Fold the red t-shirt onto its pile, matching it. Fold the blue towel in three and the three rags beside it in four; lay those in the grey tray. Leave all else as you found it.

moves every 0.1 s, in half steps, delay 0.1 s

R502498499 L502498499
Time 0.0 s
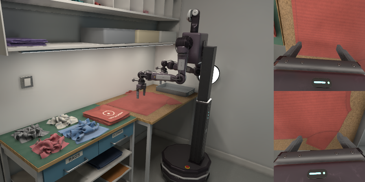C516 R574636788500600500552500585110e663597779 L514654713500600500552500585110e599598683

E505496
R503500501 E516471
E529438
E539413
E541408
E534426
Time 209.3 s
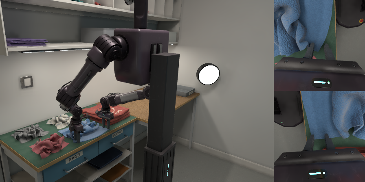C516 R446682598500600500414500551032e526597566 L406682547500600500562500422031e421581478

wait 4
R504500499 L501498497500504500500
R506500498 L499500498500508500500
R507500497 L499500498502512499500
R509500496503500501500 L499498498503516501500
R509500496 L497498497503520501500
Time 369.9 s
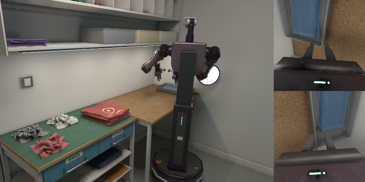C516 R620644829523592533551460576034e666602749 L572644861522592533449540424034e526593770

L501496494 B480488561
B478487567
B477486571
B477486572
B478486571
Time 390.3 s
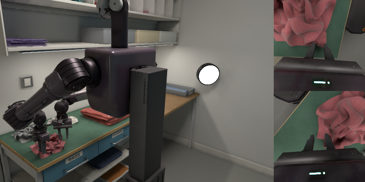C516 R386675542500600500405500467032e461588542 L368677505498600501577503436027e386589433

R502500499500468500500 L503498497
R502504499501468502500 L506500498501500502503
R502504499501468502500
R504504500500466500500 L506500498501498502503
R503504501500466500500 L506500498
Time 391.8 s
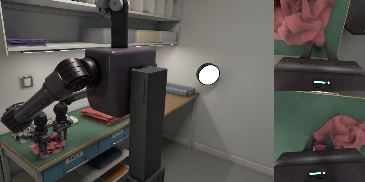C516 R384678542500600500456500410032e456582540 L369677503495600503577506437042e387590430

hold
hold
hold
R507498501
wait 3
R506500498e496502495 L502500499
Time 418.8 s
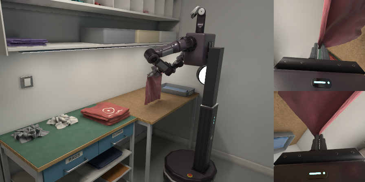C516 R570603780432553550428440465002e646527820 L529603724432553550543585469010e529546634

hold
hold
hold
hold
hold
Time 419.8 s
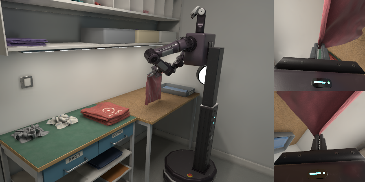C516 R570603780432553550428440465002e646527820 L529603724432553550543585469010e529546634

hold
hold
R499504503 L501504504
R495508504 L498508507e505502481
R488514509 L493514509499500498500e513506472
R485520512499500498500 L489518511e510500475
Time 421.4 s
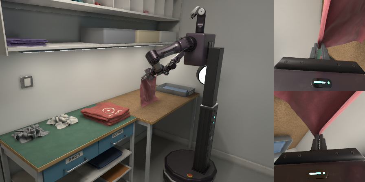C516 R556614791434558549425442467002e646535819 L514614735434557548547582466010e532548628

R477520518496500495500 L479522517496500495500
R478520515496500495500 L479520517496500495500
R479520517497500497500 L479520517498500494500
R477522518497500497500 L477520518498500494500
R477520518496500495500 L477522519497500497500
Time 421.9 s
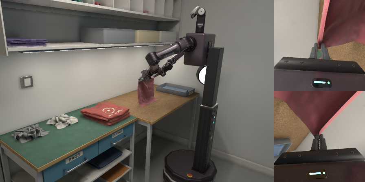C516 R548620796437562547423444469002e644539817 L507620741437562547550579464010e532551632

R479522517496500495500 L479522517497500497500
R481524516499500496500 L481524516496500495500e496508527
R482526514499500496500 L482526514
R482528514497500497500 L482526514499500496500
R482528514497500497500 L482528514499500496500
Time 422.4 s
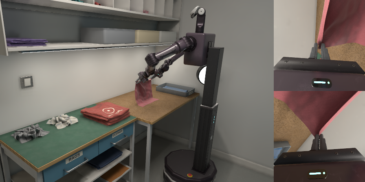C516 R542627801440566545420447471002e640542815 L501627746439566545553576461010e531554638

R482526515497500497500 L482526514497500497500
R482526515497500497500 L484528513497500497500
R482526514497500497500 L482526515497500497500
R482526514499500496500 L480526514497500497500
R482526514499500496500 L480526514499500496500
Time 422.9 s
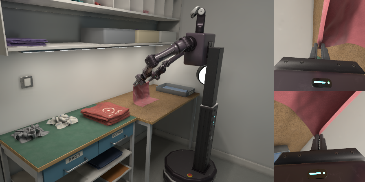C516 R536635805442569543419449472002e635546812 L495636750441569543555573459011e532558645

R482528514497500497500 L482528514498500494500
R484528515497500497500 L484528513496500495500
R484528513496500495500 L484526513496500495500
R482528514496500495500 L484526513496500495500
R482528514496500495500 L482526514497500497500
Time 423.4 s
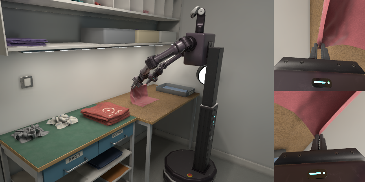C516 R530644810444572541417451474002e630550808 L489644754445573541559569457011e533561652

R484526513498500494500 L482528514497500497500
R484526513498500494500 L482528514498500494500
R484528515496500495500 L484526513498500494500
R484528515497500497500 L484526513496500495500
R485524512497500497500 L485522512497500497500
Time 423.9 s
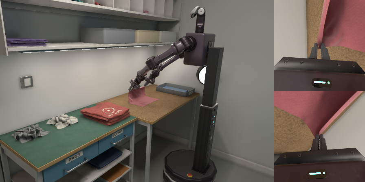C516 R525652814448577538414455475002e624554802 L484652758448576539562565455011e535564662

R488518509497500497500 L487518511497500497500
R491510505 L492512507
R497506503499500498500 L496506501499500498500
R503502501 L499502498
R504500499
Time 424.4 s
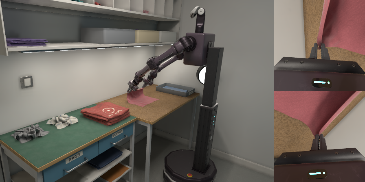C516 R521657817450579536413456476002e619558796 L480657761450579537563562454011e537566670

hold
L504498500
hold
L504498499
hold
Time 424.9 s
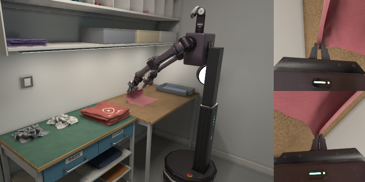C516 R521658817450579536413456476002e619558795 L480658761450579537564562454011e537566670

hold
R509498495 L509498495
R514500492499500498500 L513500490497500499500
R522502489497500497500 L518504486497500497500
R525504486496502495500 L524504484498500494500
R530506482496502495500 L529506480496500495500
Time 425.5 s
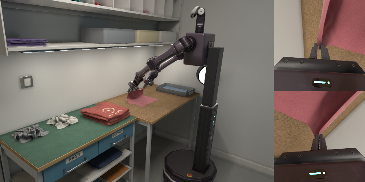C516 R523658815451580535413457476002e620558797 L482658759451580536564560453011e537566668

R533506479495500493500 L533506479495500493500e497498493
R533506481495500493500 L533508479495500493500
R533506481496500495500 L533508479496500495500
R533510481498500494500 L533510479496500495500
R531512480495500493500 L531510480495500493500
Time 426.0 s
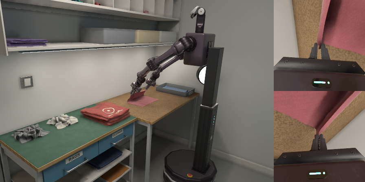C516 R531660810456584532410461478002e624558800 L490661754456584533567555451011e536566663

R531512481495500493500e501500502 L531512480495500493500
R531512481496500495500 L531514480496500495500
R531512481496500495500 L531512480496500495500
R533512479495500493500 L531510480495500493500
R531512480497500493500 L531512480495500493500
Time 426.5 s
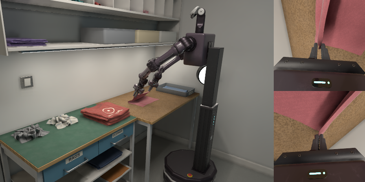C516 R539664804460587529409465480002e627558802 L498665749460587529570549448011e536568659

R531514481498500494500 L531514480496500495500
R531516480496500495500 L529516480496500495500
R529518480495500493500 L527518481496500495500
R527518481495500493500 L529518480495500493500
R528518483496500495500 L529518480495500493500
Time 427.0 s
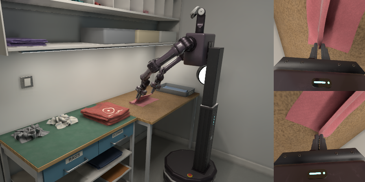C516 R547669799466590526407470481002e629560803 L506669743465590526573543447011e538569657

R526516484496500495500 L524514484498500494500e501500504
R523512487496500495500 L521512488499500496500
R515508490 L515508490497500497500
R512506493499500498500 L512506493
hold
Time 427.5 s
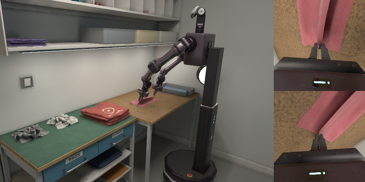C516 R552673795469593522405473482002e631562802 L512673739470593523575538445011e538570656

L504500499
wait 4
L501498497
hold
hold
hold
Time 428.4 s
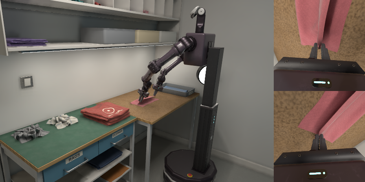C516 R553674795470593522405473482002e631562802 L512674739470593522575538445011e539570656

hold
R506500498499500498500 L501502497
R507502495499500496500 L503504497
R510506492496500495500 L507508495499500498500
R513508490495500493500 L506510493499500496500
R517512489495500493500 L506512493
R516512487495500491500 L506512493497500499500
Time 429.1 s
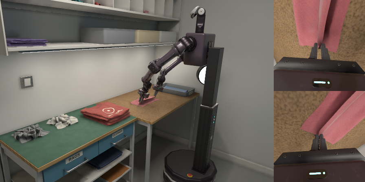C516 R555675793473594520404477482002e630562801 L513676738471593522575536445011e539571656

R516512487495500493500 L508512493497500499500
R515512490 L506510493
R516514492499500498500 L506510493
R515512490 L507510495
R513510490 L505510496
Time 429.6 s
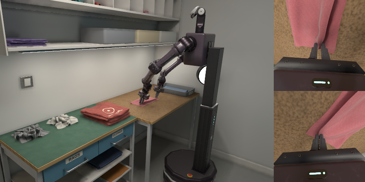C516 R558679790478596516403480483002e630564800 L514679736472594521576535444011e540572657

R512510493 L505506496
R509506496 L505504496
R507504497 L503504497
hold
hold
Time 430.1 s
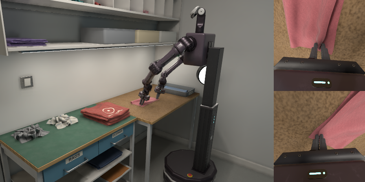C516 R561682788478596516403480483002e631566799 L515682736472594521575535444011e541573657

L501498497
hold
R503498501500500500510 L501498497500500500510
R503498501500500500508 L502498499500500500507
L502498499
hold
R501498497500500500508 L505500496499500498507
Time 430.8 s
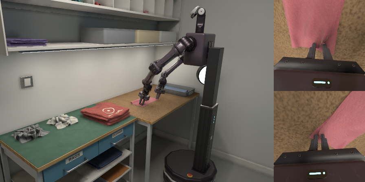C516 R561682789478596516403481483010e631566799 L515682736472594521575535444021e541573657

R504498499 L507500495
R506498500500500500514 L509500495500500500518
R509498501 L512498493
R511496500500500500504 L514496492500500500521
R513494501 L516500487
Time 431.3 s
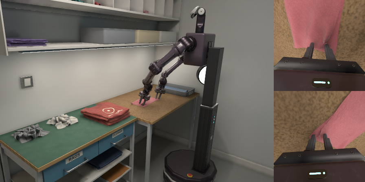C516 R562682789478596516403481483028e632566800 L516681735472594521576535445039e541573656

R511492502 L515498488
R511486502 L513490490
R509480501 L510482494
R509472501 L507472495
R507468502500500500503e503482514 L505468496
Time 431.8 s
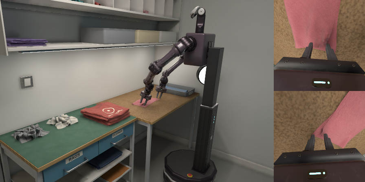C516 R565678789478596516403481483028e635564803 L519678732473594520576534444040e540572652

R504478500e497486508 L502478499
hold
L502498499
hold
L502498499
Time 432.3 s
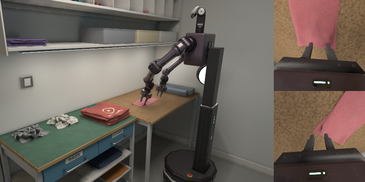C516 R565675790478596516403481483031e636561805 L519675732473594521576534445040e539571650

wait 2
R500496496500498500500 L510494503500496500500
R498492494499496498500 L517490506499490498500
R497486493499492496500 L527486509500482496500
R496482491499488496500 L531484509502476493497
R496480489499486496500 L539482511502472493500
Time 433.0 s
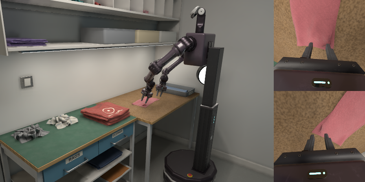C516 R565673789479597515404482480031e635560805 L522673734473594519580533451040e540572650

R494478490500486494500 L544478513502470493500
R493478488500486494500 L546478514499470492500
R493478488498486494500 L543480516499470492500
R494484485498486494500 L544484515501468491500e519520527
R493488488498486494500 L544490515501468491500e521522526
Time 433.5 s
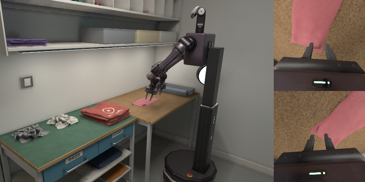C516 R563668786482598511406487467031e632557805 L533668737476596512593527475037e545578654

R493494488498486494500 L544494515502470493500
R493498488498486494500 L544498513502470493497
R495500487500484494500 L544500513501470491500
R495500487500486494500 L544500515499468492500
R493500488498486494500 L544500515499468492500
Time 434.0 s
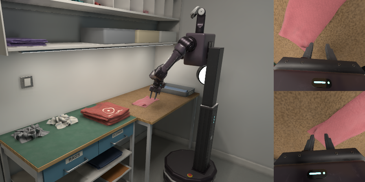C516 R560667782486599507411491454031e627556803 L545667741481598507598519505037e553584659

R494500490498486494500 L544500515502470493496
R495498487498486494500 L544500515502470493500
R494498485498486494500 L544500515501470491500
R492500486498484494500 L544500515501470491500
R493500488500484494500 L544500513502470493500
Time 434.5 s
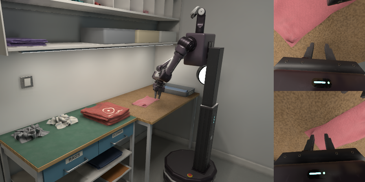C516 R558667779491600503418495443031e622556800 L557667746488599502594511534033e564590665

R495500487500486496500 L544500515502468493500
R495500487499486496500 L544500515502468493500
R496500489498486494500 L544500515501470491497
R495498487498486494500 L544500515501470491500
R494498490498488494500 L538498515502474493500
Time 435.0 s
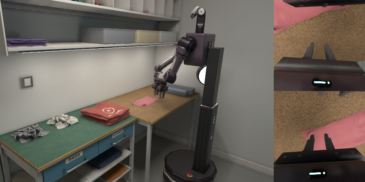C516 R556667776496600501427498432031e617556795 L569667750495600500580504560033e575594669

R495498491500490496500 L532500511500478496500
R497500493501492497500 L524500506501484497500
R499500492499494498500 L519498504501490497500
hold
R502498499 L503498501500498500500
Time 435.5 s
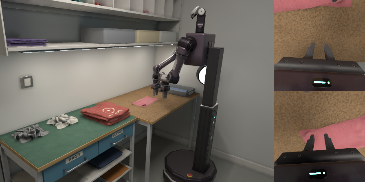C516 R554668774500600500433500426031e613556791 L577667753500600500567500574030e581595671

hold
hold
hold
hold
L500500496
hold
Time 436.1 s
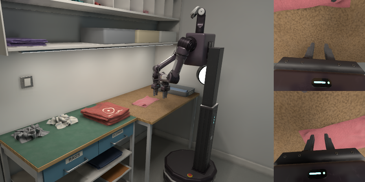C516 R554668774500600500433500425031e613555791 L577667754500600500567500575030e581595671

hold
hold
B502497502
B509490507
B519479515
B528469522
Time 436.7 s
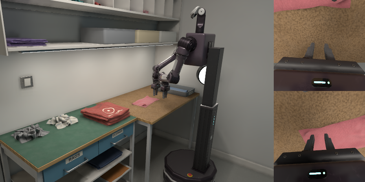C516 R554667775500600500434500425031e612556793 L577667754500600500566500575030e581595673

B534462527
B538458530
B540457531
B538459530
B533464527
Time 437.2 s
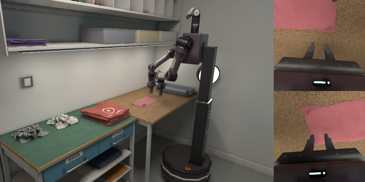C516 R542668794500600500442500419031e598556817 L567668776500600500558500582030e580595694

B526471522
B518480515
B509490507
hold
hold
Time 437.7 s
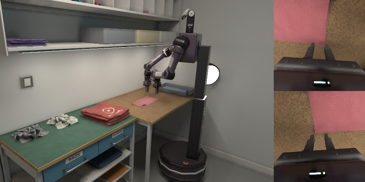C516 R532668805500600500448500414031e587555833 L559668789500600500552500586030e578596708

L501498496
hold
hold
hold
hold
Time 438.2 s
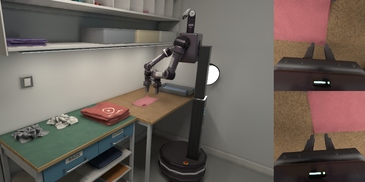C516 R533668804500600500448500415031e587556832 L559668788500600500552500586030e578595708

hold
hold
R504504497 L502506498
R502514500 L502514498
R502522498 L500522498
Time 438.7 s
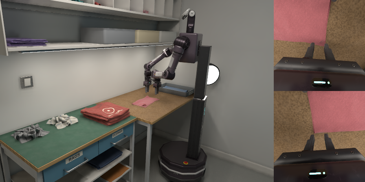C516 R533668804500600500448500415031e587556832 L559668788500600500552500586030e577595708

R504528497 L502528498
R506534497 L504532497
R503534495 L504536497
R504532497 L502532498
R502526498 L502528498
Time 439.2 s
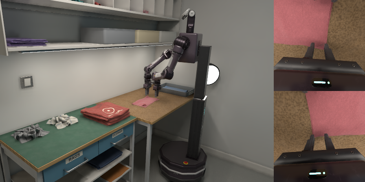C516 R533677804500600500448500415031e587561826 L559677788500600500552500586030e574594708

R504518497 L502520498
R504510497 L504512497
R504506501
L502500500
hold
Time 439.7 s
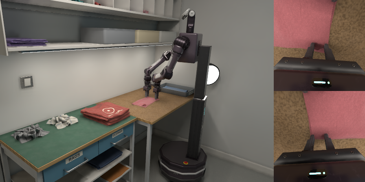C516 R533682804500600500448500415031e587564822 L559682788500600500552500586030e573594709

hold
L502500500
R500502500 L502506500
R500508500 L502512500
R502508500 L502512500
R504506499 L502510500
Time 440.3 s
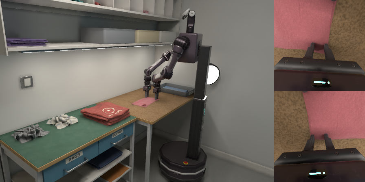C516 R533683804500600500448500415031e587564821 L560683788500600500552500585030e572594709

hold
hold
R502508500
R502508500498500500497 L502508498500500500497
R504506499 L502506498
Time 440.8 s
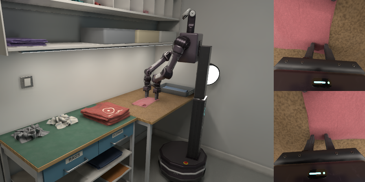C516 R533683804500600501448500415031e587565819 L560683788500600500552500585030e572593710

hold
hold
hold
R502504498 L502508498
R502504498500500500495 L502508498500500500496
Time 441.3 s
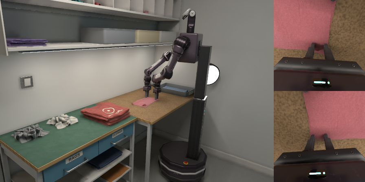C516 R533683804500600500448500415028e587565820 L560683788500600500552500585028e572593710

L502506498
R504506497498500500496 L501506496500500498495
hold
R504506497498500500495 L502508498500500500495
hold
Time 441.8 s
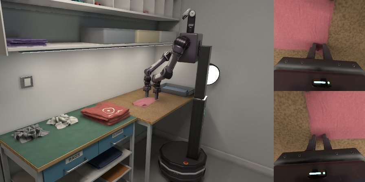C516 R533683804500600500448500415021e587565820 L560683788500600500552500585020e572593710

R503504495498500500495 L501508496500500500495
hold
R501506496500500500497 L501508496500500500496
hold
R503506495498500500497 L501508496498500500497
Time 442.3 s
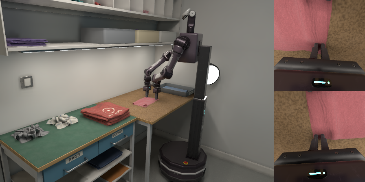C516 R533683805500600501448501415009e587565819 L559683789500600500552500585009e572593710

R503504495
R503504495498500500497 L503508495500500500497
R501506496
hold
hold
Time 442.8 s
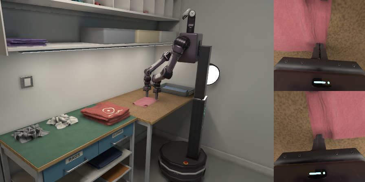C516 R533683805501600500448500415000e587565819 L559683789500600500552500585002e572593710

hold
R503504495
hold
hold
R503502495500498502500 L501508494498500498510
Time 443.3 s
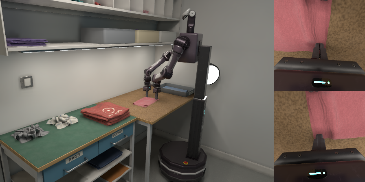C516 R533683804501600500448500415000e587565820 L559683789500600500552500585002e572593710

R503498495 L501506494498500498522
R502492498
R502486500498500500518 L503506495500498500531
R502486500
R504488499500500500536 L504504497500500500508
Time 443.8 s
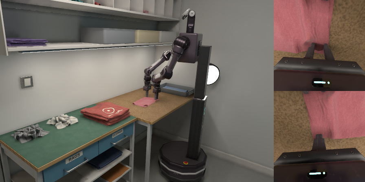C516 R533681804500600500448500414000e587564822 L559683788500600500552500586032e572593710

L503500495
R504498499500500500540 L503494495498500500513
R507500497500500500536 L506490497
R511500494500500502530 L508488499500500500508
R515500495496500503500 L509492496498500502500
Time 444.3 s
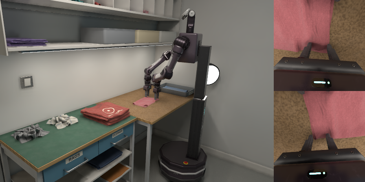C516 R534680804500600500448500414048e588563824 L560682788500600499552501586055e573594710

R516502497494500503500 L509496496496500503500
L508500499496500503500
L504500499
R502498498
hold
